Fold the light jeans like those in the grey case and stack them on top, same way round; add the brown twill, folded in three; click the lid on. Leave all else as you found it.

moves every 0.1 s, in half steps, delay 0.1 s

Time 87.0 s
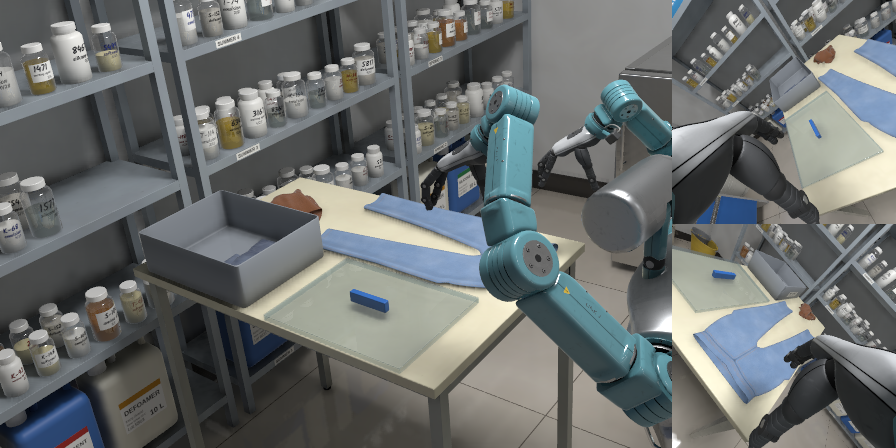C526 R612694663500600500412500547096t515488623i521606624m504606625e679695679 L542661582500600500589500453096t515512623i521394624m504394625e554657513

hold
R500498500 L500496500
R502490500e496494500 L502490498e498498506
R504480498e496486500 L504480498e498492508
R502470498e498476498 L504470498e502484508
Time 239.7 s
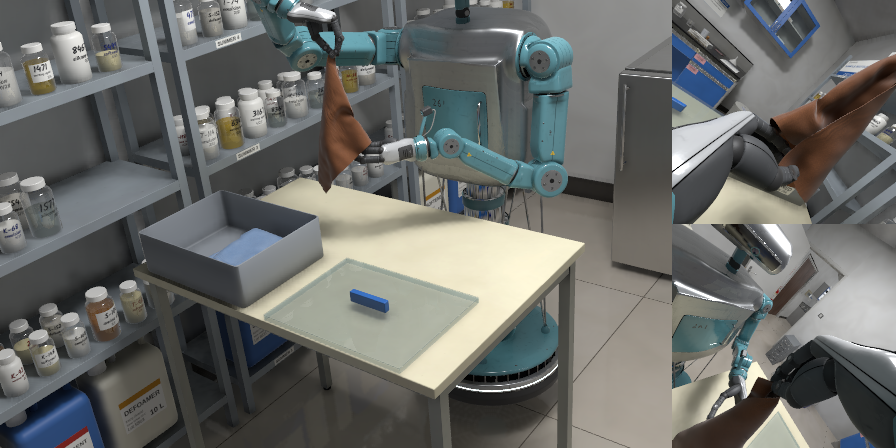C526 R486618719521598494594478475000t518546622i524553625m505548622e463626771 L496681719413504550550500587011t515465623i521440624m504439625e613715722

Lt500497499i500502499
Lt500501501i500499501m500502500
Lt500498501i500502501m500504501
Lt500498501m500504500
Lt500496500i500505500m500505500
Lt500495500i500505500m500506500
Lt500495500i500505500m500505500
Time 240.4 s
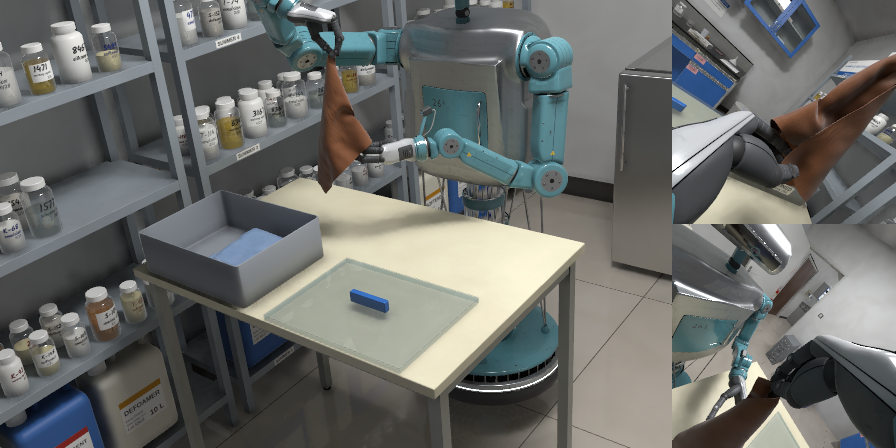C526 R486618719521598494594478475000t518546622i524553625m505548622e463626771 L496681719413504550550500587006t515463624i521442626m504443625e613715722

Lt500496500i500505500m500505500
Lt500495500i500506500m500506500
Lt500494500i500507499
Lt500493499i500507498m500505499
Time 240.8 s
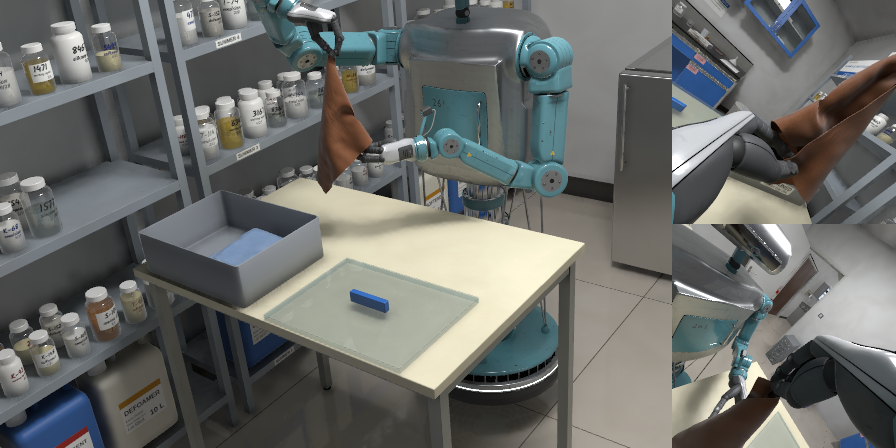C526 R486618719521598494594478475000t518546622i524553625m505548622e463626771 L496681719413504550550500587000t515460625i522447626m504450626e613715722

Lt501489496i499509497m501505498
Lt502477490i497516493m501509495
Lt504465484i496522490m501512493
Lt504464484
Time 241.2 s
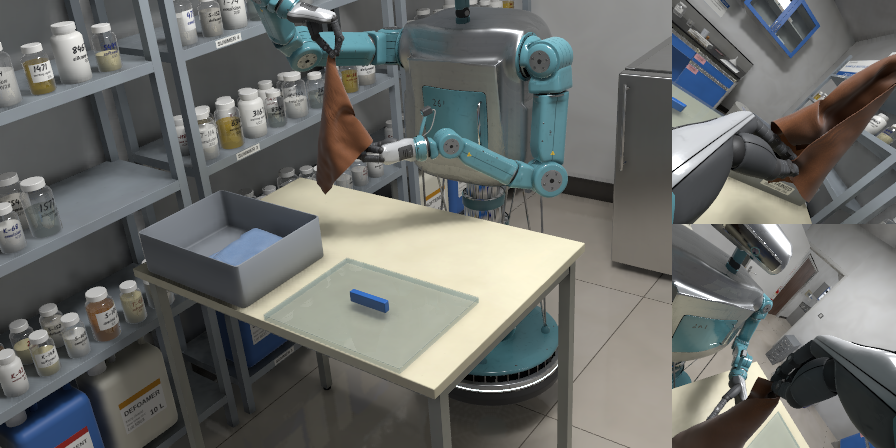C526 R486618719521598494594478475000t518546622i524553625m505548622e463626771 L496681719413503550550500587000t515460625i525453624m504452626e613715722

Li493515492
Lt505466484i495517491
hold
Li496519490
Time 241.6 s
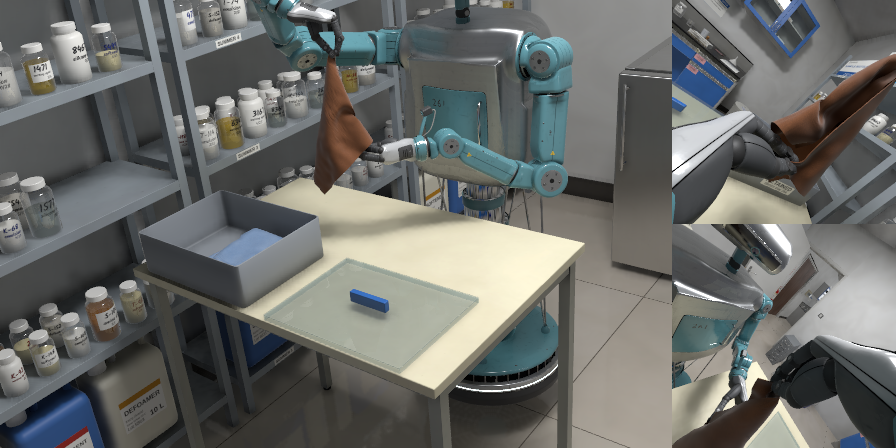C526 R486618719521598494594478475000t518546622i524553625m505548622e463626771 L496681719413504550550500587000t513458625i523452625m507451626e613715722

hold
hold
hold
hold
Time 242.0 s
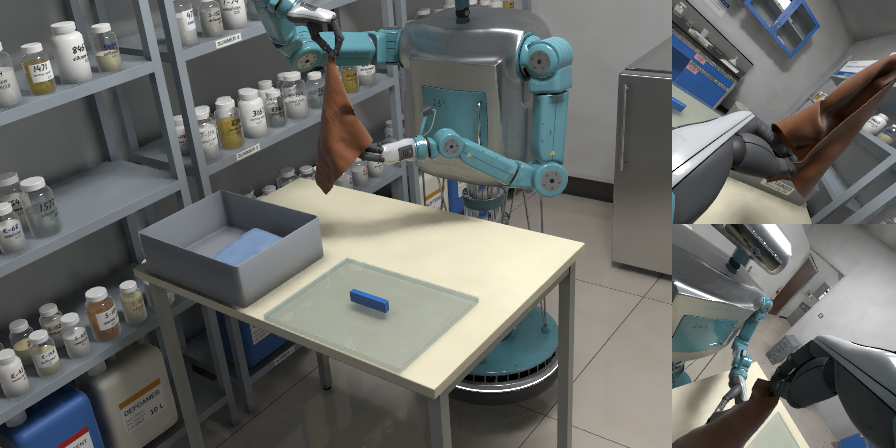C526 R486618719521598494594478475000t518546622i524553625m505548622e463626771 L496681719413503550550500587000t513458625i522451625m507451626e613715722

hold
hold
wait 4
L502500498
R500502500e496494508 L504502496498502498500
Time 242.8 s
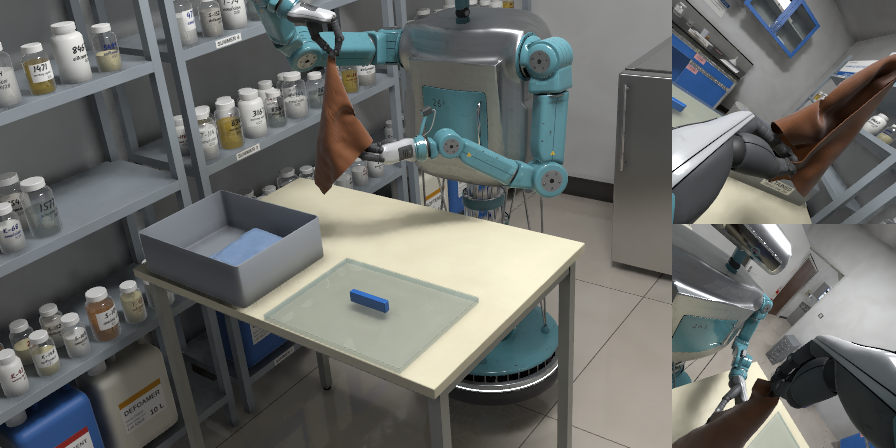C526 R486618719521598494594478475000t518546622i524553625m505548622e463626771 L496681719413503550550500587000t513458625i522451625m507451626e613715722

R500506500500502502500e494498510 L508502492496502496500
R500508500e492498516 L514502488496500496500
R500512500500502500500 L518502482496500494500
R500514500500504500500 L522502480494502492500
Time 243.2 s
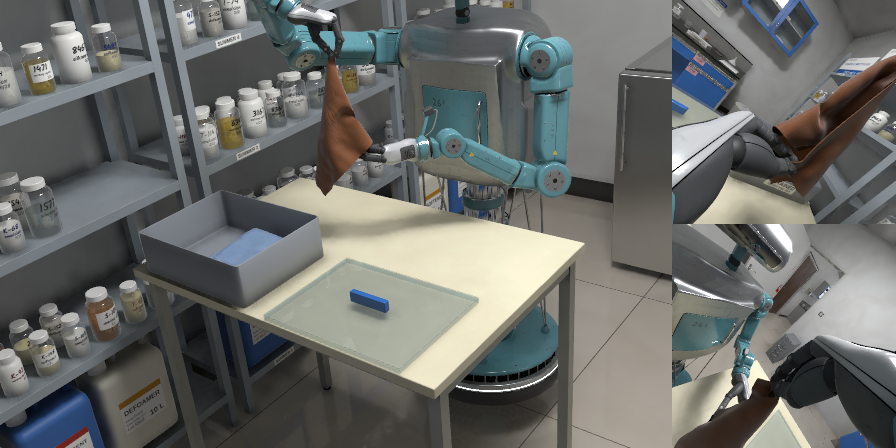C526 R485619719520598494594479473000t518546622i524553625m505548622e462625774 L498681717414507550550501586000t513458625i522451625m507451626e616714718

R500516500500504502500e490506516 L524502476492502490500
R500518500502504502500e490502518 L528500474492502488500
R500520502502506502500 L530498472492502486500
R500522500500506502500 L530498468490504486500
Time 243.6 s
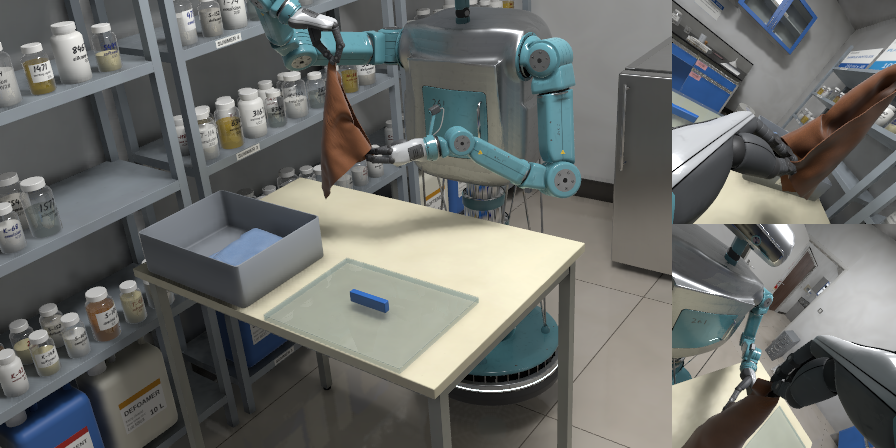C526 R485622719519598494594480471000t518546622i524553625m505548622e460626777 L503682713415515551551501586000t513458625i522451625m507451626e619712712

R500524500500506502500 L532496466488504486500
R500526500502506502500 L532494466488504484500
R500526500502508502500 L534490466488502484500
R498528500502508502500 L532488464488502482500e522458438
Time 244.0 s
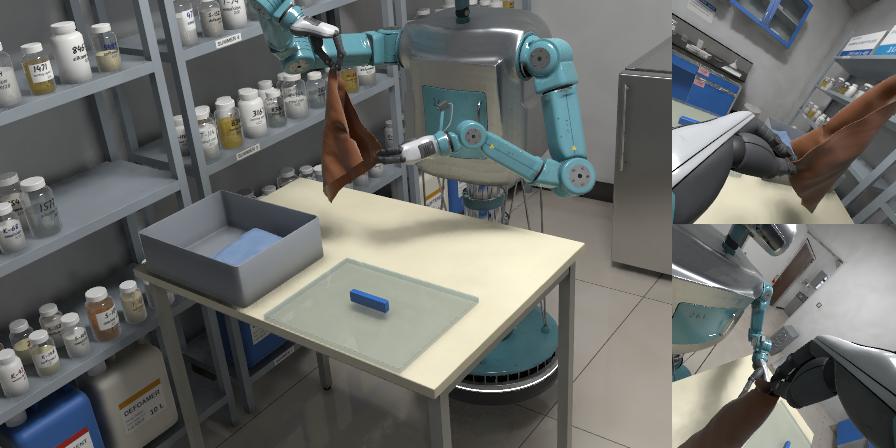C526 R485627719517598494592482467000t519546622i524553625m505548622e458630779 L510681706419528551554502584000t513458625i522451625m507451626e625707700

R500528500500506502500 L532486466488504482500
R500530500500506502500 L532484466486504482500
R500530500502508502500 L530482466486504482500
R498530502502508502500 L528478466486504482500
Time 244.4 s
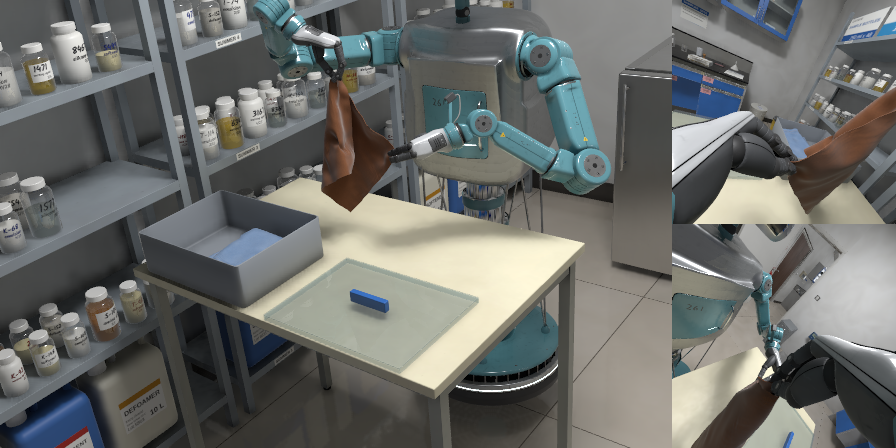C526 R485633719515599494591483462000t519546622i524553625m505548622e456634782 L517679699424542550556503583000t513458625i522451625m507450626e630698688

R498530500500508502500 L526478468486504480500
R500530500500508502500 L524476470488504480500
R500530500502508502500 L522474472488504482500
R500530502502508502500 L522474472486504482500
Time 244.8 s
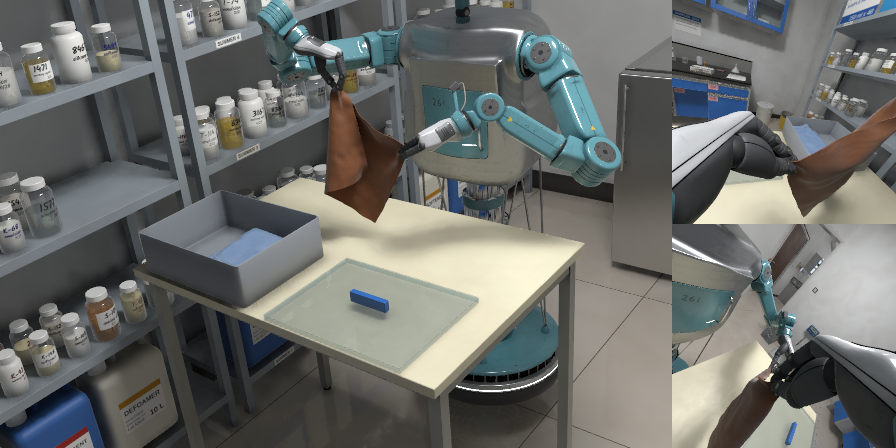C526 R485640719514599494589485456000t519546622i524554625m505548622e455638785 L523675692432557547558502581000t513458625i522451625m507450626e632688678

R500528500502508502500 L520472474486504482500
R500528502502508502500 L516470478488502482500
R500528500500508504500 L514470480488502482500
R500526500500506504500 L512470480488504484500
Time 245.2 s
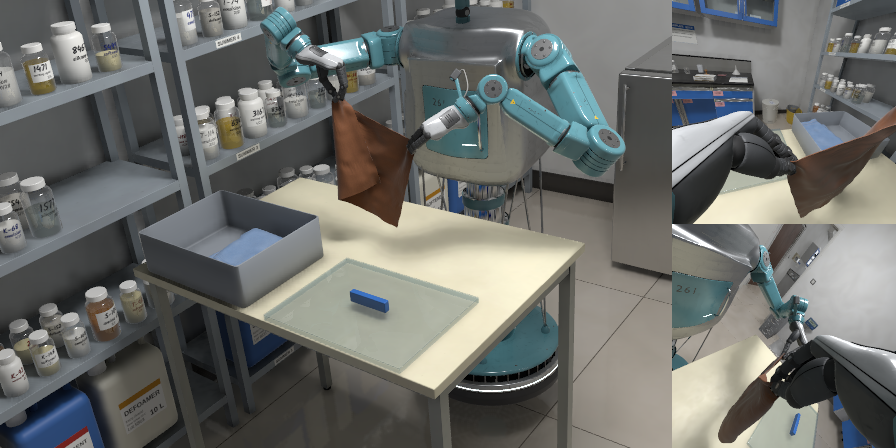C526 R485646719512599494586487451000t519546622i524554625m505548622e454642788 L528670686442569543561502579000t513458625i522452625m507450627e631678671

R500524500502506502500 L508472482488504486500
R500524500502506502500 L506472486490502486500
R500522500500506502500 L504474488490502486500
R500520500500504502500 L504474490490502488500
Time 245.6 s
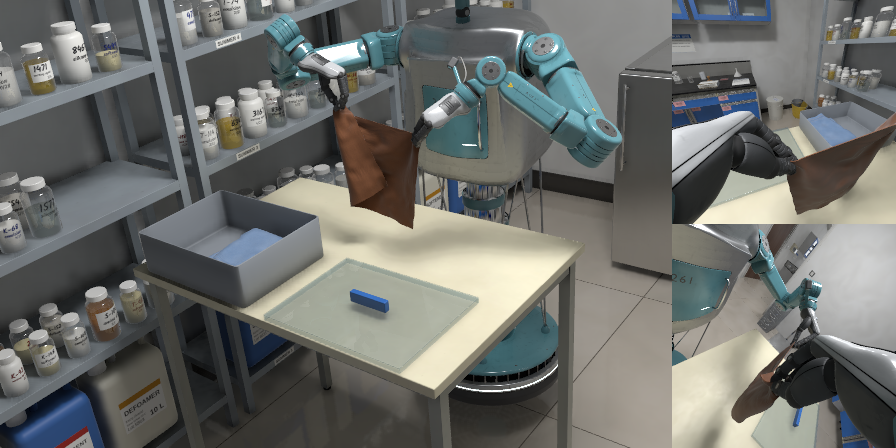C526 R485651719509599495584489447000t519546622i524554625m505548622e453644790 L530664682451578538563502578000t513458625i522452625m507450627e626671667

R500516500500504500500 L504476492492502490500
R500514500502504500500 L502480494494502490500
R498512500502504502500 L500484494494502492500
R498510500 L500486496496502494500
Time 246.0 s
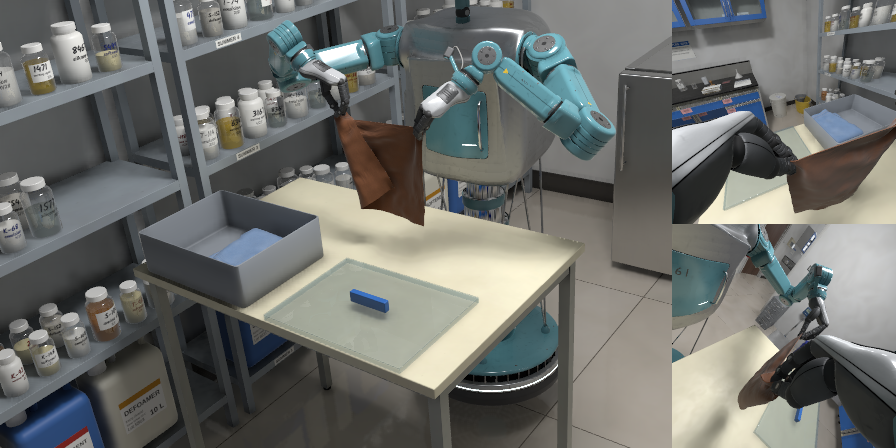C526 R485655719508600495582490444000t519546622i524554625m505548622e453647792 L532659680459585534564501577000t513458625i522452625m507450627e621664664

R500508500500502500500 L500490496498500496500
L500494498498500498500
hold
hold
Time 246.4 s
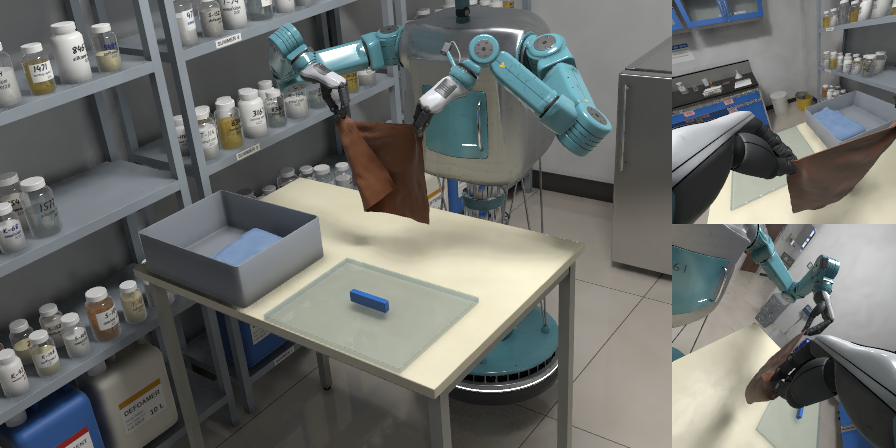C526 R485657719508600495582491443000t519546622i524554625m505548622e453647793 L532657680461586532564500576000t513458625i522452625m507450627e620662663

hold
hold
hold
hold
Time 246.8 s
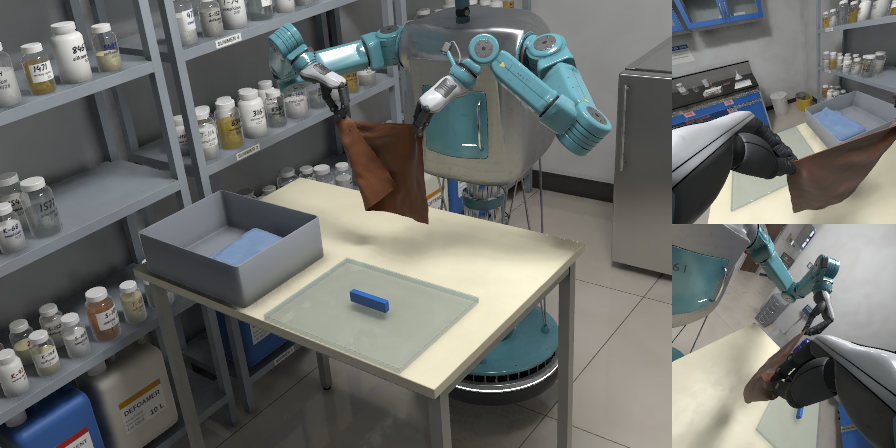C526 R485657719508600495582491443000t519546622i524554625m505548622e453647793 L532657680461586532565501576000t513458625i522452625m507450627e620662663

hold
hold
hold
hold
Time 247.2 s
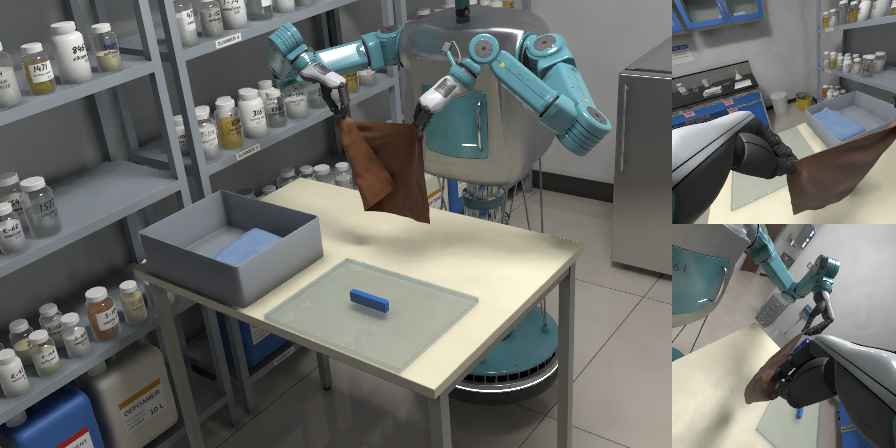C526 R485657719508600495582491443000t519546622i524554625m505548622e453647793 L532657680461586532565501576000t513458625i522452625m507450627e620662663

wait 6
Rt499515493i496486494m500499500
Rt498501499i497496497m499506502
Rt497489502i498505500m499511503
Rt497487503i498506500m499512503
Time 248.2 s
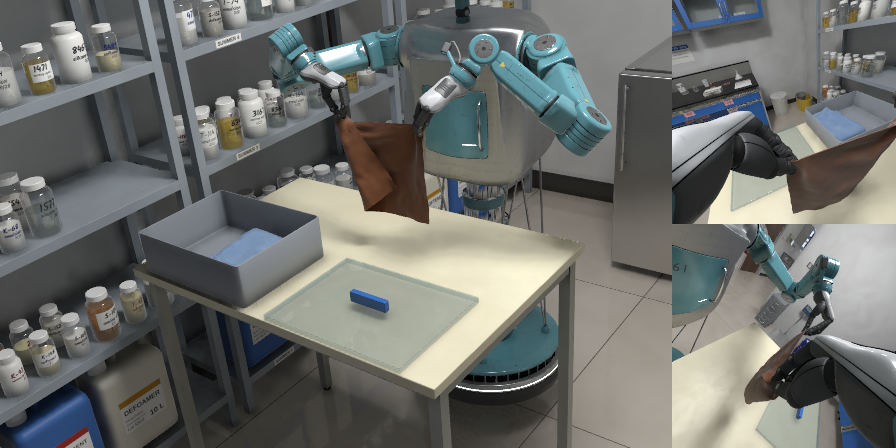C526 R485657719508600495582491443000t518545622i523555625m504550623e453647793 L532657680461586532565501576000t513458625i522452625m507450627e620662663

Rt498486503i498506500m500509502
Rt499493501i499503500m500504500
Rt500499500m500501500
Rt500499500i500501500m500501500
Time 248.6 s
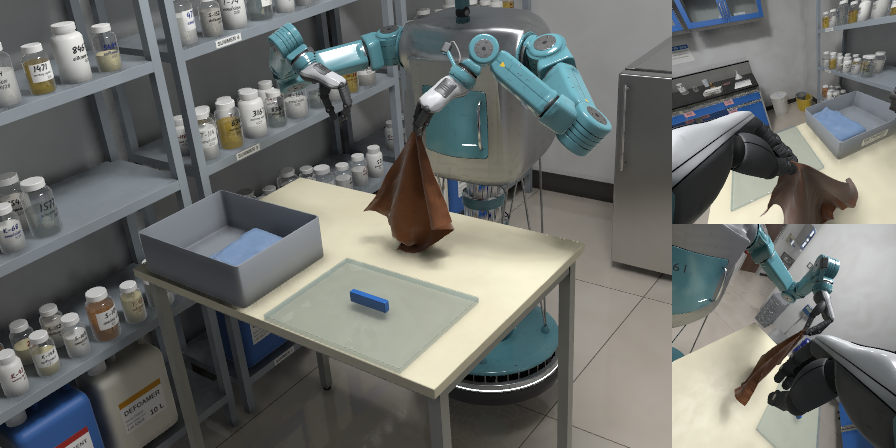C526 R485657719508600495582491443014t515532625i521561625m504561625e453647793 L532657680461586532565501576000t513458625i522452625m507450627e620662663

Rt500496500i500505500m500504500
Rt500496500
hold
hold
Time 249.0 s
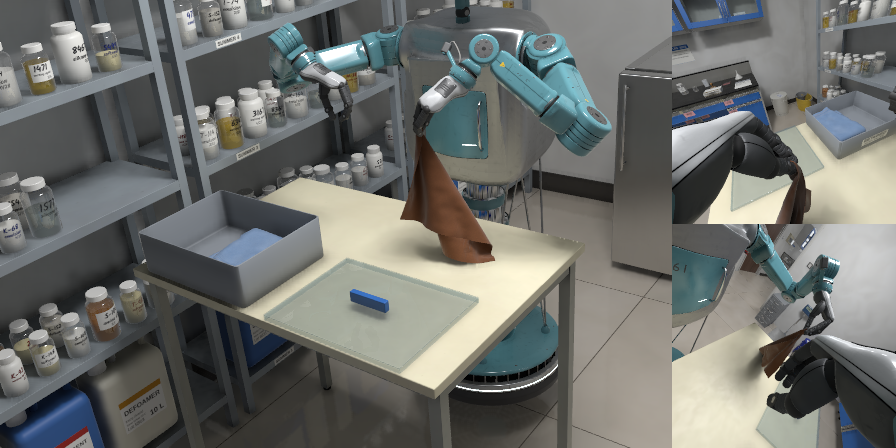C526 R485657719508600495582491443021t515529625i521565625m504565625e453647793 L532657680461586532565501576000t513458625i522452625m507450627e620662663

Rt500497500i500503500m500503500
Rm500503500
hold
hold
